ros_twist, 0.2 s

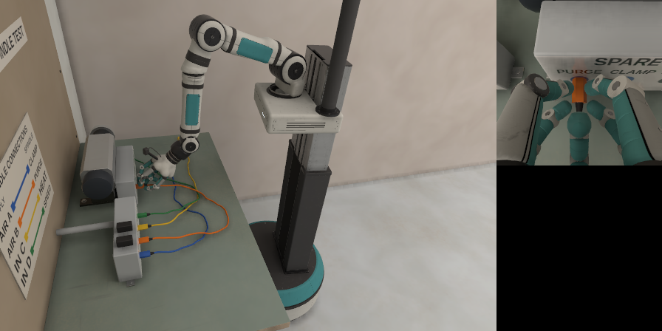R 625 150 69, 71 11 -69, -46 -67 -58, 25, tips 0 -24 147, 23 -8 147, 10 14 146, 12 -17 93, -16 -5 146. Base. Camera 422 1256 904, -15 -82 -56, -99 14 7

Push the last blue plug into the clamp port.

twist: {linear: {x: -0.005, y: -0.002, z: 0.013}, angular: {x: 0.00, y: 0.00, z: 0.00}}
gripper: {position: 0.025}
thumb: {thumb_x: 0.000, thumb_y: 0.000, thumb_z: 0.000}
index: {index_x: 0.000, index_y: 0.000, index_z: 0.000}
middle: {middle_x: 0.000, middle_y: 0.000, middle_z: 0.000}
ring: {ring_x: 0.000, ring_y: 0.000, ring_z: 0.000}
little: {little_x: 0.000, little_y: 0.000, little_z: 0.000}
cmd_vel: {linear: {x: 0.000, y: 0.000}, angular: {z: 0.00}}
